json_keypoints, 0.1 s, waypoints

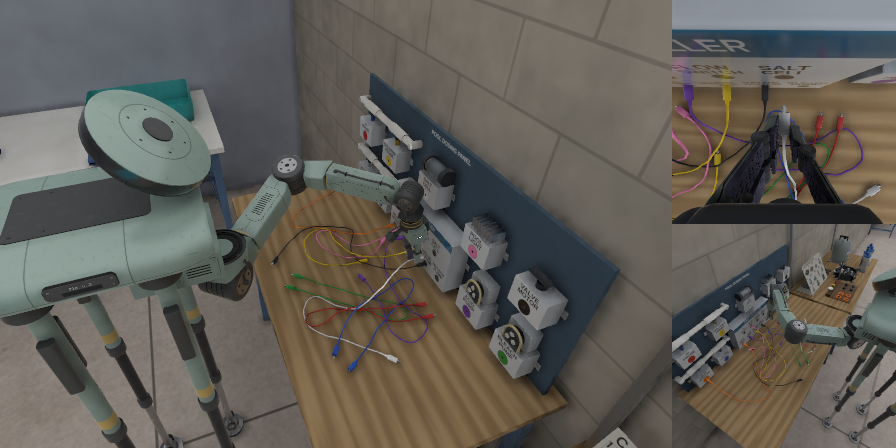R 798 -11 146, 21 0 -98, 0 -100 0, 13. Base. Camera 215 -833 1072, 28 72 -63, 93 -36 0
{"arm": {"points": [772.6, -11.0, 263.6, 797.9, 5.6, 146.3, 797.9, -26.9, 146.2]}, "base": [0.0, 0.0, 0.000]}

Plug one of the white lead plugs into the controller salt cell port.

{"arm": {"points": [805.7, -10.1, 262.8, 830.9, 0.2, 145.5, 830.9, -19.8, 145.5]}, "base": [0.1, 0.2, 0.000]}
